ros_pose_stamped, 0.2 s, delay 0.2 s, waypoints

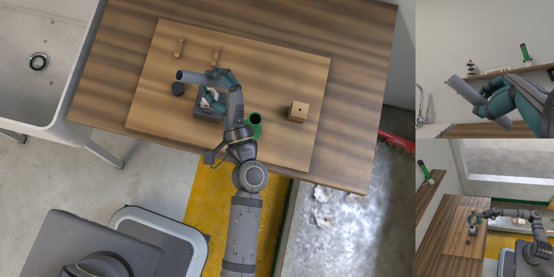R 541 -78 214, 42 87 -26, 78 -20 60, 21, tips 13 22 105, 20 55 106, 6 55 105. Base. Camera 259 -181 961, 22 8 -97, 35 -94 0
pose: {position: {x: 0.5406, y: -0.0776, z: 0.2144}, orientation: {x: -0.498, y: -0.617, z: -0.594, w: 0.135}}
gripper: {position: 0.0207}
thumb: {thumb_x: 0.0132, thumb_y: 0.0218, thumb_z: 0.1047}
index: {index_x: 0.0200, index_y: 0.0549, index_z: 0.1056}
middle: {middle_x: 0.0056, middle_y: 0.0554, middle_z: 0.1051}
base: {forward: 0.0000, left: 0.0000, turn_left: 0.000}

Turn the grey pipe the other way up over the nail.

pose: {position: {x: 0.5415, y: -0.0806, z: 0.2120}, orientation: {x: -0.529, y: -0.508, z: -0.627, w: 0.261}}
gripper: {position: 0.0059}
thumb: {thumb_x: 0.0137, thumb_y: 0.0298, thumb_z: 0.1024}
index: {index_x: 0.0197, index_y: 0.0497, index_z: 0.1043}
middle: {middle_x: 0.0054, middle_y: 0.0533, middle_z: 0.1045}
